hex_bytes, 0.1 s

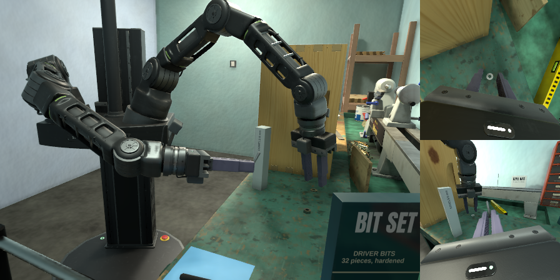R 89 217 595, 99 10 12, 14 -19 -97, 9. L 304 301 730, 22 97 13, 52 0 -85, 36. Camera 335, 0 25 97, 100 -2 0

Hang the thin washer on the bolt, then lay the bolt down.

800800800800800800FFF80B808817800800800ABB
